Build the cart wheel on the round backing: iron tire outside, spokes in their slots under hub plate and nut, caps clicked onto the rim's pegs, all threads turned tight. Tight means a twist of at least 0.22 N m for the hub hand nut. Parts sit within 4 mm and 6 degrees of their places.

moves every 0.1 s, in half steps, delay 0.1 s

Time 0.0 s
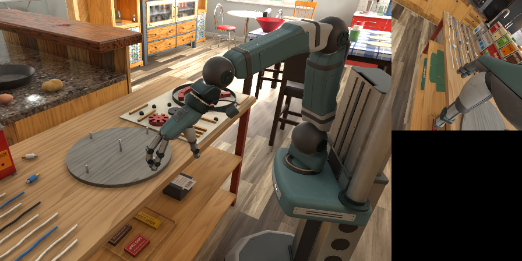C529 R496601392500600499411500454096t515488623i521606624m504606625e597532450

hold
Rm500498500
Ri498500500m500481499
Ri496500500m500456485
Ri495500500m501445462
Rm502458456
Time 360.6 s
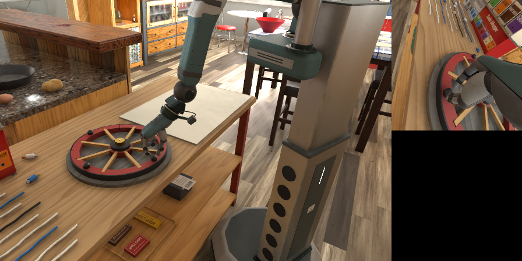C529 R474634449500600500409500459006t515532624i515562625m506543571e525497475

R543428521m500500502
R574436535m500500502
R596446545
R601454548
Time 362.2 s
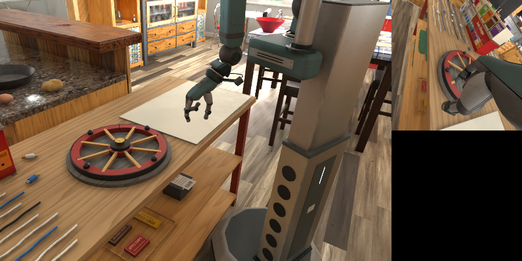C529 R510607466500600500408500461032t515514624i515579625m506543574e538467482

hold
hold
hold
hold
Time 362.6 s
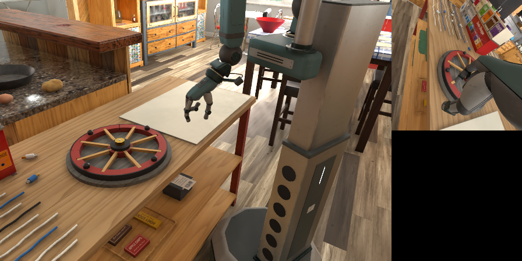C529 R510608466500600500408500461032t515514624i515579625m506543574e538467482

hold
hold
hold
hold
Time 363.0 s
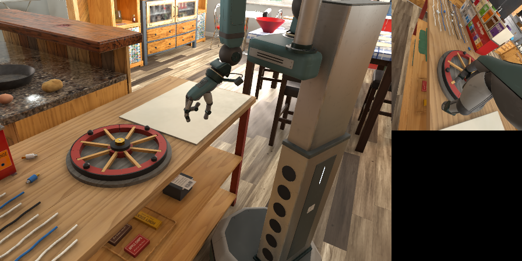C529 R510608466500600500408500461032t515514624i515579625m506543574e538467482

done
